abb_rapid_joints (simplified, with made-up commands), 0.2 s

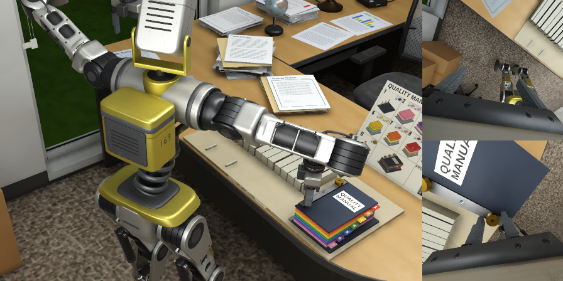R joints 32 93 -67 126 70 -61 106, 265 -379 842, 0 0 -100, -93 -38 0, 37. L joints -2 115 29 117 -55 100 -143, 309 331 1181, 0 0 -100, 0 -100 0, 110. Torso joints 443. Base. Camera -969 -779 1972, 69 42 -59, 54 -84 2
T_ROB_R: MoveAbsJ [32.1,92.5,-66.8,125.5,70.1,-61.0,106.5], v10, fine, tool0;
T_ROB_R: g_MoveTo 36.7;
T_ROB_L: MoveAbsJ [-2.3,115.1,28.8,116.9,-55.4,99.5,-143.2], v10, fine, tool0;
T_ROB_L: g_MoveTo 110.0;
Set_torso [443.0];
Set_base [0.0,0.0,0.0];

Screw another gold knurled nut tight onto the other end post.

T_ROB_R: MoveAbsJ [31.3,92.5,-66.0,125.5,70.1,-61.1,79.5], v20, fine, tool0;
